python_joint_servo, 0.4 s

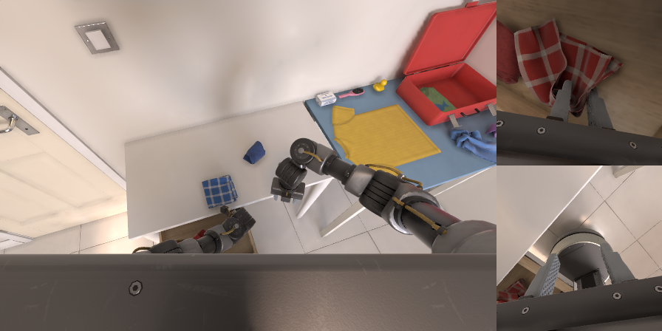R joints 38 15 -64 73 -83 -51 -31, 426 -144 832, -2 -6 -100, -25 -97 6, 60. L joints 12 -6 -55 44 11 -80 61, 302 106 685, -13 41 -90, 27 -86 -43, 22. Torso joints 946. Base. Head 0 60. Camera 117 -1 1625, 50 0 -87, 0 -100 0
right.servo_j([0.665, 0.261, -1.119, 1.274, -1.446, -0.884, -0.545])
right.gripper.move(0.060)
left.servo_j([0.204, -0.105, -0.962, 0.771, 0.185, -1.394, 1.067])
left.gripper.move(0.022)
torso.move(0.946)
base.move(0.000, 0.000, 0.000)
head.move(0.000, 1.046)

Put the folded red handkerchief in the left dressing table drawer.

left.servo_j([0.132, -0.014, -0.935, 1.048, 0.192, -1.467, 1.030])
left.gripper.move(0.029)
